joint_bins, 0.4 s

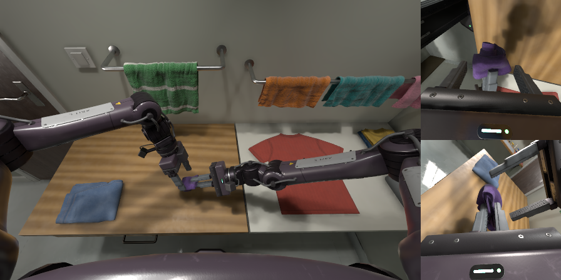R joints 75 38 -128 100 15 20 -171, 393 56 964, 0 94 -34, 65 26 72, 12. L joints 78 40 -93 98 -74 16 54, 403 90 988, -31 -33 -89, 95 -10 -30, 84. Torso joints 849. Base. Head 0 52. Camera 132 0 1553, 61 0 -79, 0 -100 0

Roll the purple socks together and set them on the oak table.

128 128 128 128 128 128 128 21 124 123 118 126 140 123 130 190 128 128 128 128 128 128
